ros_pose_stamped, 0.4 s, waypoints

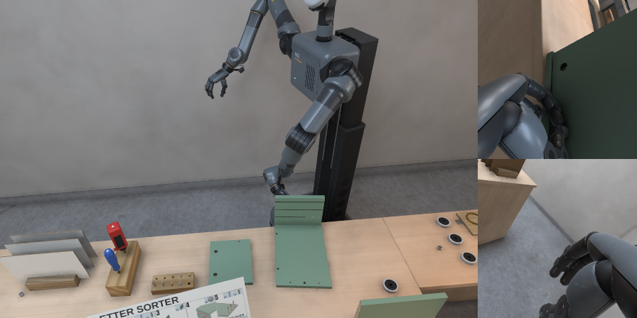R 437 -339 298, 13 0 -99, 99 0 13, 37, tips 17 20 124, 26 73 125, 6 73 125, -15 73 121. L 379 349 35, 58 81 -10, 72 -46 51, 2, tips 16 -32 108, 25 -56 109, 6 -45 63, -14 -43 57. Base. Camera 826 1133 1084, -24 -74 -63, -93 36 -6
right_pose: {position: {x: 0.4372, y: -0.3392, z: 0.2984}, orientation: {x: 0.705, y: 0.706, z: 0.048, w: 0.045}}
right_gripper: {position: 0.0366}
right_thumb: {thumb_x: 0.0169, thumb_y: 0.0200, thumb_z: 0.1237}
right_index: {index_x: 0.0259, index_y: 0.0733, index_z: 0.1250}
right_middle: {middle_x: 0.0056, middle_y: 0.0730, middle_z: 0.1246}
right_ring: {ring_x: -0.0149, ring_y: 0.0727, ring_z: 0.1210}
left_pose: {position: {x: 0.3790, y: 0.3492, z: 0.0349}, orientation: {x: -0.546, y: -0.501, z: -0.658, w: 0.134}}
left_gripper: {position: 0.0017}
left_thumb: {thumb_x: 0.0163, thumb_y: -0.0321, thumb_z: 0.1082}
left_index: {index_x: 0.0247, index_y: -0.0556, index_z: 0.1094}
left_middle: {middle_x: 0.0056, middle_y: -0.0451, middle_z: 0.0633}
left_ring: {ring_x: -0.0136, ring_y: -0.0430, ring_z: 0.0568}
base: {forward: 0.0000, left: 0.0000, turn_left: 0.000}

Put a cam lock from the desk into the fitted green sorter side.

right_pose: {position: {x: 0.4369, y: -0.3394, z: 0.2985}, orientation: {x: 0.705, y: 0.706, z: 0.048, w: 0.045}}
right_gripper: {position: 0.0369}
right_thumb: {thumb_x: 0.0169, thumb_y: 0.0201, thumb_z: 0.1237}
right_index: {index_x: 0.0255, index_y: 0.0732, index_z: 0.1250}
right_middle: {middle_x: 0.0056, middle_y: 0.0728, middle_z: 0.1246}
right_ring: {ring_x: -0.0148, ring_y: 0.0720, ring_z: 0.1210}
left_pose: {position: {x: 0.3794, y: 0.3501, z: 0.0358}, orientation: {x: -0.546, y: -0.501, z: -0.658, w: 0.133}}
left_gripper: {position: 0.0000}
left_thumb: {thumb_x: 0.0194, thumb_y: -0.0408, thumb_z: 0.1042}
left_index: {index_x: 0.0237, index_y: -0.0476, index_z: 0.1046}
left_middle: {middle_x: 0.0056, middle_y: -0.0451, middle_z: 0.0632}
left_ring: {ring_x: -0.0135, ring_y: -0.0431, ring_z: 0.0568}
